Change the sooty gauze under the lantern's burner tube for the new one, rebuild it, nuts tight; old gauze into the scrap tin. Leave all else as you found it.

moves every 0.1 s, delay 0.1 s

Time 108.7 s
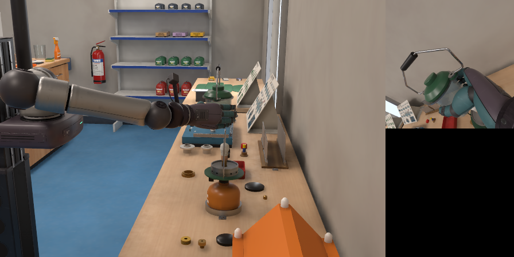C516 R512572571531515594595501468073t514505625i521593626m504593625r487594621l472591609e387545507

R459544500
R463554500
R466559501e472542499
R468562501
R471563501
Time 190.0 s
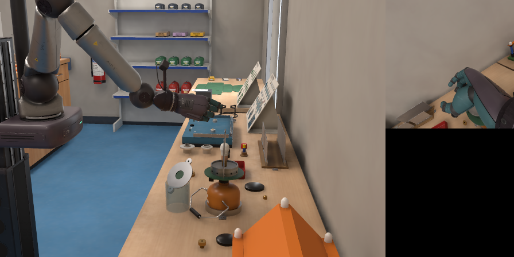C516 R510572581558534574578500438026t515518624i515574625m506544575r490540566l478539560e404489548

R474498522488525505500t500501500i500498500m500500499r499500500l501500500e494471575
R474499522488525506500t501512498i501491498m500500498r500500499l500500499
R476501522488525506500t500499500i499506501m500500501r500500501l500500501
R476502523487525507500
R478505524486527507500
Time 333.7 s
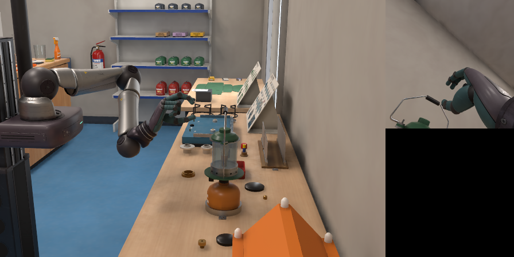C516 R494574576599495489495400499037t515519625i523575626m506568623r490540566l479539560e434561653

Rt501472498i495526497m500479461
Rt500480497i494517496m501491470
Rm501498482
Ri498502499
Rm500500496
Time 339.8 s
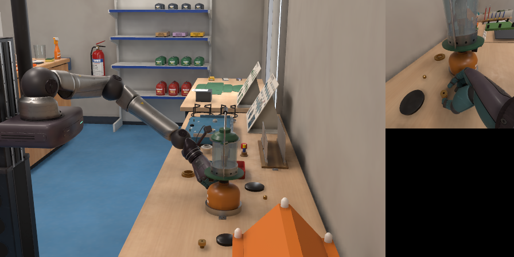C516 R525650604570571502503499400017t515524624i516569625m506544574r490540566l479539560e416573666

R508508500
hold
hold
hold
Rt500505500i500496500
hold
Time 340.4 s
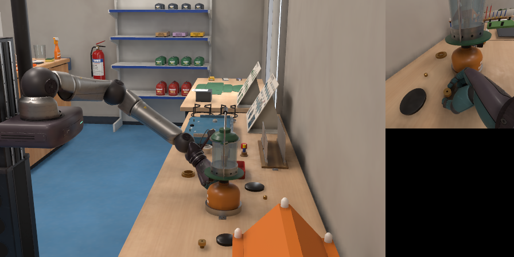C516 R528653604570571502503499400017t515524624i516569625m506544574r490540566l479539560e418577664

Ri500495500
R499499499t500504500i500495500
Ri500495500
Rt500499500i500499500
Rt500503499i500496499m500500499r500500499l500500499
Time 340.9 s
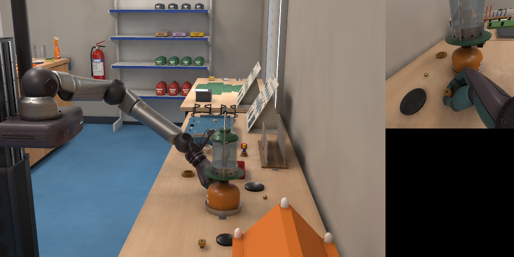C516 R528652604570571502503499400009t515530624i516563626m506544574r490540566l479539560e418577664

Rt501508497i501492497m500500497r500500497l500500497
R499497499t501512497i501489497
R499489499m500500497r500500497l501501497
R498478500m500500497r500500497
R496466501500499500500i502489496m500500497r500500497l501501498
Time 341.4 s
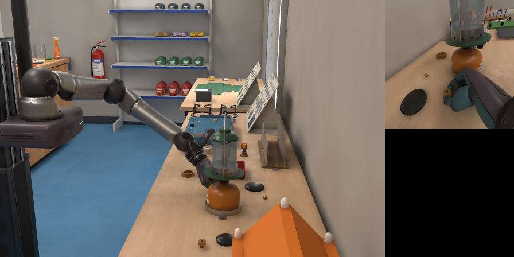C516 R528651604570571502503500400007t515531624i515562626m506544571r490540563l479540556e418576664

R492456503500497500500m500500497r500500497l500500498
R486443507500494500500
R480433509500491500500i501490497m500500497r500501497l500500498
R475425505500489499500
R472423497501488499500m500500497l500501498
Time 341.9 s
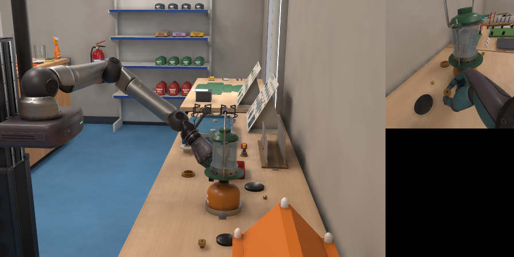C516 R523629607570571507511499401007t515531624i515561625m506544566r490541558l479540553e415556668

R471424484501488500500m500500497r499501498
R471427471500488500500
R472432460500489500500
R474438456500490500500m500501499r500502499l500501499
R481448458501491499500
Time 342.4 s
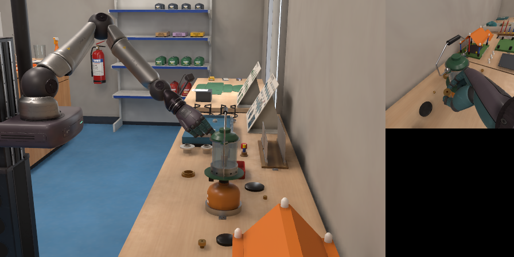C516 R511598598568571519528500404007t515531624i515562625m507544563r490542556l478541551e410513657

R492459465501493499500e495449447
R510476475
R526491485500498500500
R531501492
R527504494
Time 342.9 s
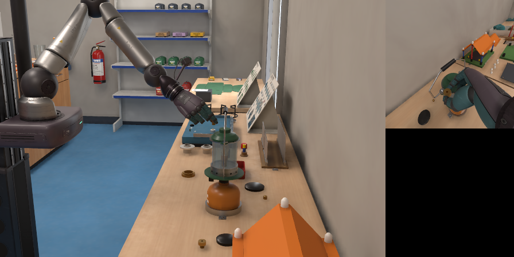C516 R513585586566571525535500406008t515531624i515562625m507545562r490543556l478542551e410493636

R519504496
R514503497
R509502498
hold
hold
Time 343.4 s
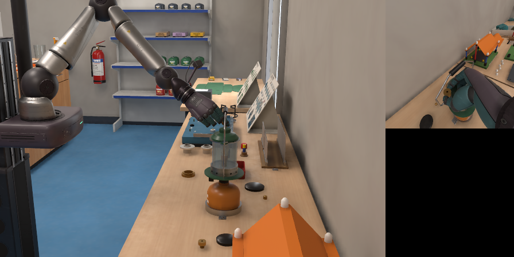C516 R521587585566571525535500406008t515531624i515562625m507545562r490543556l478542551e417496634

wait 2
R498500499
R498502499
R499504499
R499505499
R499504499
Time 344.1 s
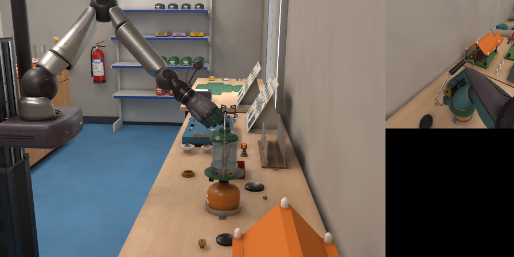C516 R521588585566571525535500406008t515531624i515562625m507545562r490543556l478542551e418497634

R499503499
R499503499500501500500
R498502499500506500500
R498501500500512500500
R498500501500517500500
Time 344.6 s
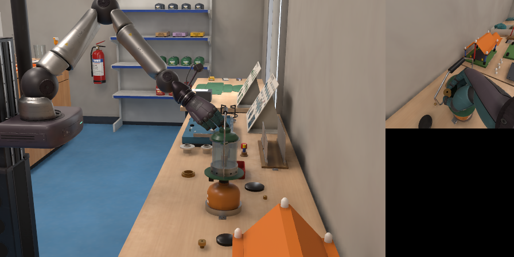C516 R521590585567571523532500405008t515530624i515561625m507545562r490543556l478542551e419499636

R499500502500519500500
R499499502500519500500
R499499502500519499500
R499499502500519499500
R499499502500518499500
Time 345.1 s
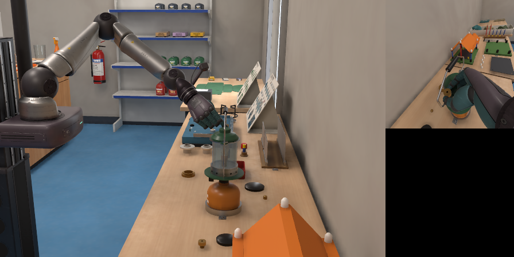C516 R521590585571571504505500400008t515530624i515561625m507545562r490543556l478542551e416513653

R499499501500513500500
hold
hold
hold
hold
Rt501506499i501495499
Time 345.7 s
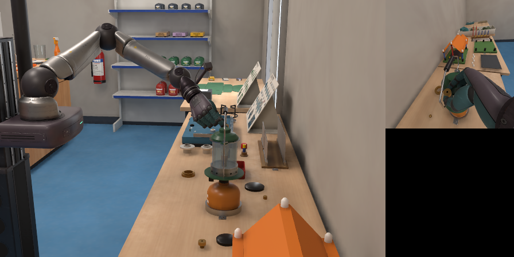C516 R521590586570571494491500400008t514531624i515561625m507545562r490543556l478542551e415523660

R499500499500499500500t500499500i500499500
Rt500498500i500502500
R499500499500500500500t500496500i500504500
Rt501495500i500506500m500500502r500499502l500499501
R497498499i500505500m500497504r500496504l501497503
R490496500i499504500m500498507r500499505l501498506
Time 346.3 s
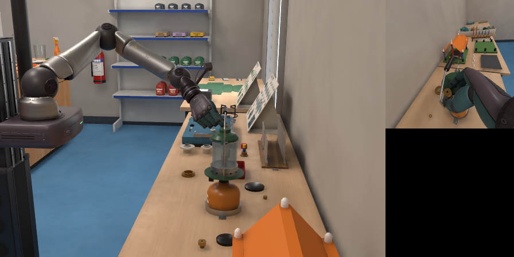C516 R521590586570571494491500400015t515526624i516566625m507545564r490542557l478541551e415523660

R482492500i499504500m500499507r500499503l500499503
R471488502m500500506r500501504l500500502
R463485500i501500500m500501504l500500502
R462491491500499500500i500499500m500500502r500501503
R466501477500498500500m500501502r500500502
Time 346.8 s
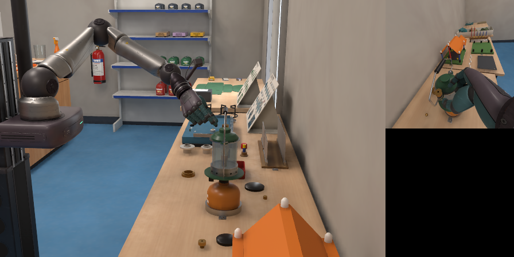C516 R511586586570571494491500400018t515524624i515571625m507543573r490541563l478540557e408519662

R472516456500496500500i500499500l501500502
R477528440500495500500i500499500r500499501
R479538429500494500500r500499501
R481543426500495500500r500499501e562490442
R484548426500496500500e567504437
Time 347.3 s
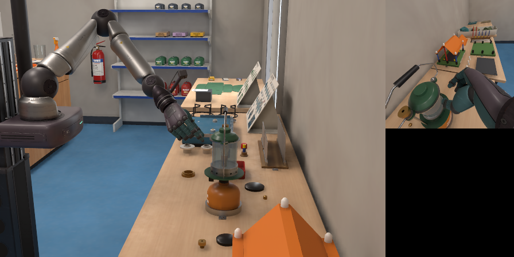C516 R500595565571571498498500400018t515524624i515570625m507544574r490541565l479540559e414510652

R486551428e567519436
R487554428500498500500e565530433
R488554428e559539431
R488554428500498499500e552546429
R488554429e544552430
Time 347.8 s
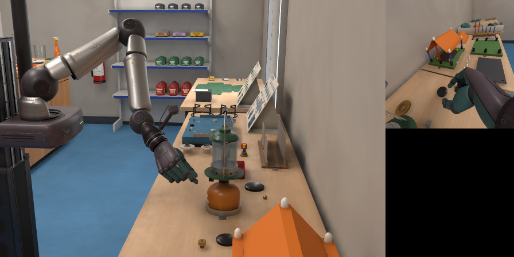C516 R495618535571571501502499400018t515524624i515570625m507544574r490540566l479540559e442518624

R489555436501499500500e534554436
R491554447
R494546466
R497535482
R499520494
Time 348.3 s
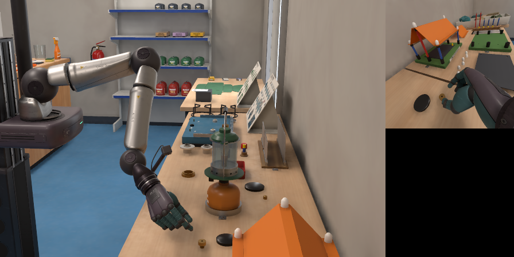C516 R492640512571571503503501400018t515524624i515570625m507544574r490540566l479540559e456540598

R499510498499500500500
hold
hold
R500499500
hold
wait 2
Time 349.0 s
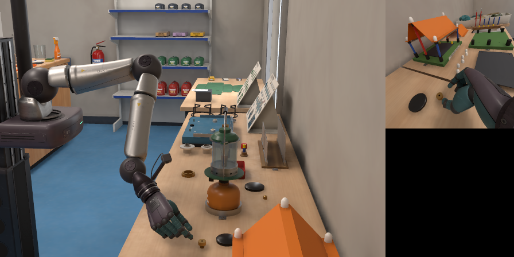C516 R492644511571571502503500400018t515524624i515570625m507544574r490540566l479540559e457545596

R500499501
hold
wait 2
R505506501
R511512501e502514503
R515517502e502518503
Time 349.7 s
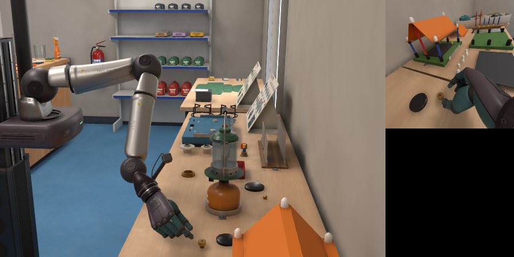C516 R492644511571571502503500400018t515524624i515570625m507544574r490540566l479540559e458545597

R516516501e502517502
R514515501e501516501
R512512501e501512500
R507509501e500509500
Re500504501
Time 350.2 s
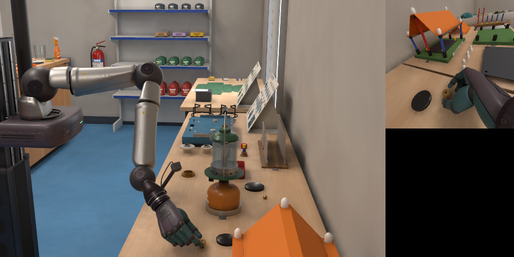C516 R499651512571571502503500400018t515524624i515570625m507544574r490540566l479540559e458552597

hold
hold
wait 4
R499499499
hold
hold
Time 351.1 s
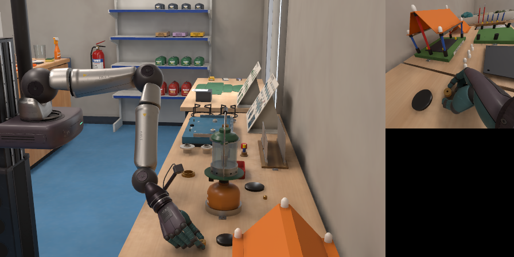C516 R500652512571571502503500400018t515524624i515570625m507544574r490540566l479540559e458553598

R499500499
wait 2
Rt500504500i500495500
hold
Rt500504500i500495500
R499499500t500504500i500495500
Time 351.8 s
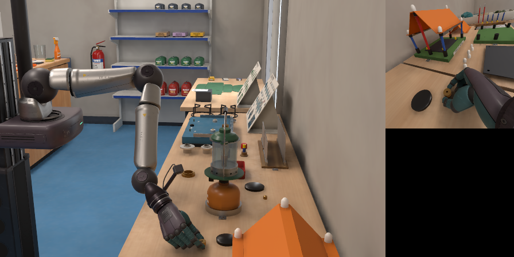C516 R500652512571571502503500400012t515527624i515565626m507544574r490540566l479540559e458553597

Ri501495500
Rt500504500i501494500
Rt500502500i500496499
Rt501507498i501493497m500500498r500500498l500500499
Rt501511497i502489496m500500497r500500497l500500497
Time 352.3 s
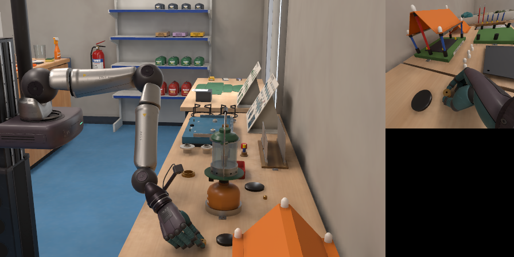C516 R500652512571571502503500400009t515529625i515561626m507544574r490540566l479540559e458553597

Rt501512496m500500497r500500497
R499494500t501512497m500500497r500500497l501500498
R499485500i501489497m500500497r500500497l501501498
R499475503m500500497r500500497l501501498e498478504
R500466507m500500497r500500497l500500498e496469510
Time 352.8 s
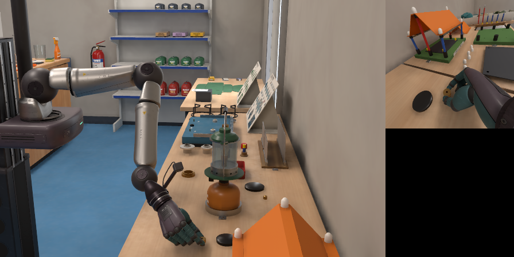C516 R500650512571571502503500400007t515531624i516561626m507544569r490540561l479540555e458551597

R500458518500501500500m500500497r500501497l500500498e492460521
R500450530501503500500e486453534
R501444542501504500500m500500497r500501498l500501498
R501440548500505500500
R501439550500505500500
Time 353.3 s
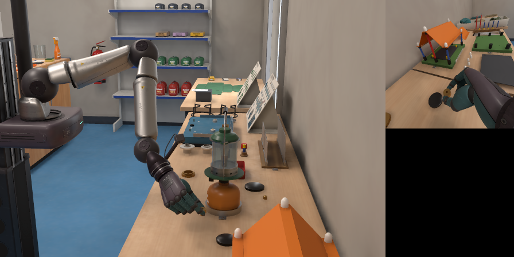C516 R500630523571571500500500400007t515530624i515561626m507544565r490541557l479541552e454534608

R501438551500504500500m500501498r499501499l500501499
R500438550500504500500
R500438550500504500500
R501439550501505499500
R501440549501505499500
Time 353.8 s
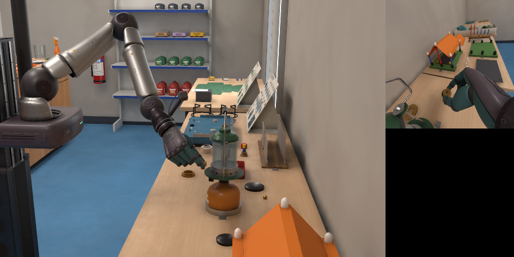C516 R501604544570571495493500400008t515531624i515561626m507545563r490542556l478542551e436513631

R505447543501504499500
R511459534500503500500
R521474521500502500500
R531490509e507511504
R533500501e518513496
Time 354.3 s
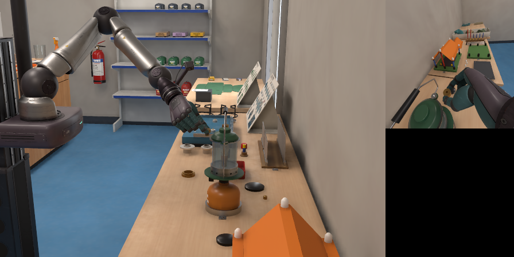C516 R506585560570571492488500401008t515531624i515561626m507545562r490542556l478542551e417508647

R528504498e519512494
R520505497e515510495
R515504498e512508495
R510503498
R506501498
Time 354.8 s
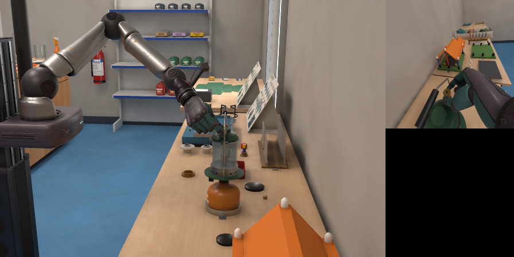C516 R517587559570571492488500401008t515531624i515561626m507545562r490542556l478542551e424513646

hold
hold
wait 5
R498499498
hold
hold
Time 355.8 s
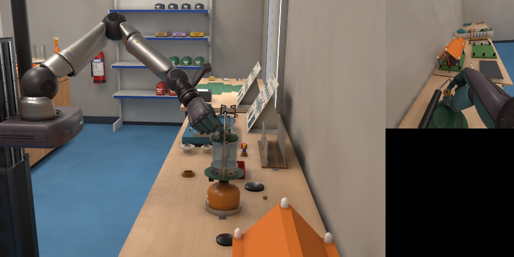C516 R518587559570571492488500401008t515531624i515561626m507545562r490542556l478542551e425513645

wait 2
R498500499
R498501499
R498503499
R499504499
R499504499
R499503499
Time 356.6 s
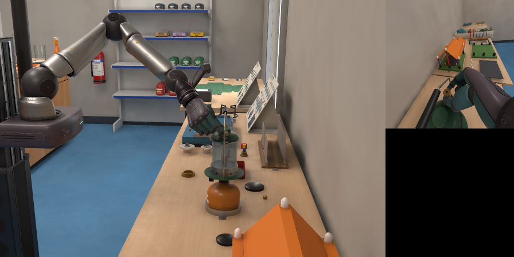C516 R518588559570571492488500401008t515531624i515561626m507545562r490542556l478542551e425514645

R498503499500501500500
R498502500500507500500
R499501501500513500500
R500500502500518500500
R500500502500519500500
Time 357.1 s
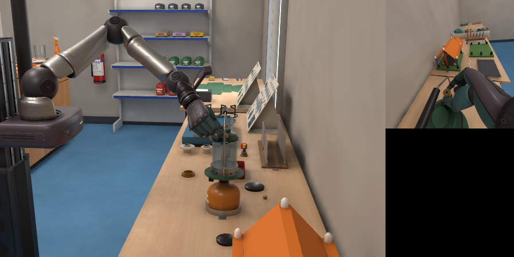C516 R517589559570571487481500402008t515530624i515561626m507545562r490542556l478542551e426518648

R500500502500520500500
R500500502500520500500
R500500503500520500500
R500500502500519500500
R500500502500513500500
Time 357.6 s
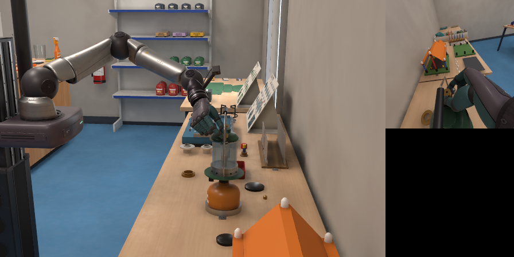C516 R518589559563571467454500411008t515531624i515561626m507545562r490542556l478542551e428532653

hold
hold
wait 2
R499500499t501506498i501494498
R499500499500499500500t500499500i500499500
Rt500498500i500502500
